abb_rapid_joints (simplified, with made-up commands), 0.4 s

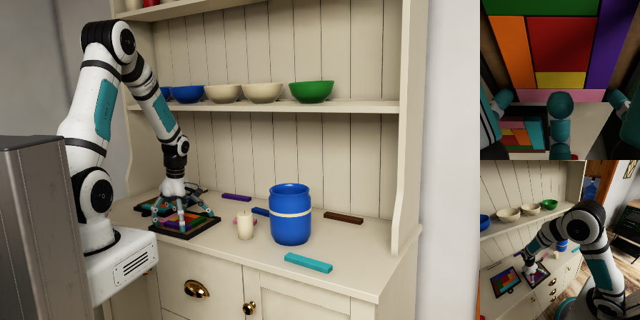R joints -10 24 118 13 36 -119, 517 119 22, 2 14 -99, -48 87 11, 122, tips 0 -119 127, 111 -37 130, 39 54 147, 13 -17 93, -64 -21 147. Torso joints 673. Base. Camera -454 -653 489, 86 46 -23, 45 -89 -6
MoveAbsJ [-10.4,24.1,117.9,13.2,36.2,-119.0], v10, fine, tool0;
g_MoveTo 122.2;
Set_thumb [0.0,-118.9,126.9];
Set_index [111.3,-36.7,129.5];
Set_middle [39.4,54.3,146.6];
Set_ring [12.7,-17.2,93.4];
Set_little [-63.6,-20.8,146.9];
Set_torso [673.2];
Set_base [0.0,0.0,0.0];

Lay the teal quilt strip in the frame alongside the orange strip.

MoveAbsJ [-10.1,22.9,117.7,12.6,37.4,-116.6], v20, fine, tool0;
g_MoveTo 122.8;
Set_thumb [0.0,-119.1,127.7];
Set_index [111.1,-37.5,129.6];
Set_middle [39.9,54.9,146.8];
Set_ring [12.8,-17.2,93.1];
Set_little [-64.0,-20.3,147.2];
Set_base [0.0,-0.2,0.0];
